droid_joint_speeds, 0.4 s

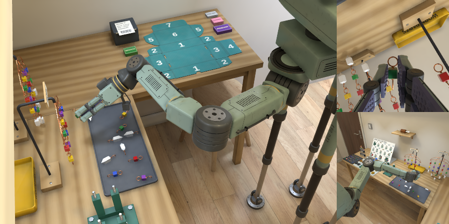R joints -31 102 91 110 -40 -80 -62, 864 -182 152, 86 5 -50, 19 89 41, 13. Torso joints 591. Base. Camera 813 715 983, -19 -68 -71, -95 30 -4

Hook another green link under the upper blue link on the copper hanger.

[-0.21, -0.42, 0.15, 0.24, 1.29, 0.00, -1.10, 0.93, 0.004, 0.000, 0.000, 0.000]
